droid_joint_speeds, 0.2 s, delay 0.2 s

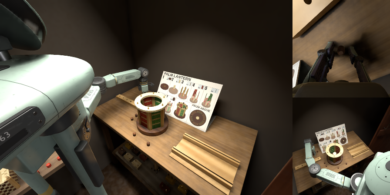R joints -18 94 97 60 83 86 24, 870 -132 21, -1 0 -100, 91 41 -1, 36. Torso joints 612. Base. Camera -72 -377 631, 83 21 -52, 20 -98 -7

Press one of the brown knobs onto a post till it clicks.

[0.01, 0.00, 0.00, -0.01, 0.00, 0.00, 0.01, 1.00, 0.000, 0.000, 0.000, 0.00]
